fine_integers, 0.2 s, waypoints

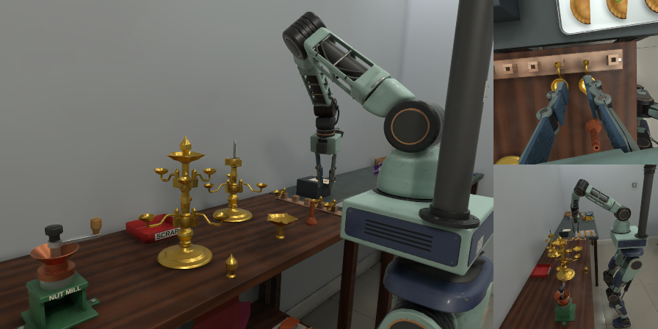R 434 -352 126, 4 -21 -98, -99 -17 0, 28. Base. Camera -216 786 413, 67 -72 -18, -73 -68 3
43397,-35227,12615,22899,-19254,2575,2828,0,0,0

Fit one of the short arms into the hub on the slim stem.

42231,-38427,10115,21601,-20735,2385,2829,3,4,1
